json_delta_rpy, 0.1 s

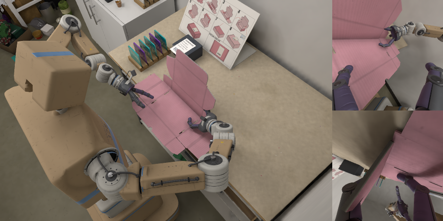R 473 -110 874, 7 84 -53, -94 -12 -32, 45, tips 0 -32 146, 0 30 146. L 332 38 953, 36 -84 -40, -50 -54 68, 126, tips 0 91 135, 0 -87 138. Base. Camera 60 -624 1968, 25 48 -84, 79 -60 -11

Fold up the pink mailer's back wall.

{"right": {"grip": 0.34, "index": {"index_x": 0.0, "index_y": 1.0, "index_z": 0.1}}, "left": {"position": {"x": -8.2, "y": -1.9, "z": 3.8}, "rotation": {"roll": -4.3, "pitch": 3.6, "yaw": -1.1}, "thumb": {"thumb_x": 0.0, "thumb_y": -2.0, "thumb_z": 1.7}, "index": {"index_x": 0.0, "index_y": -1.9, "index_z": -0.9}}}
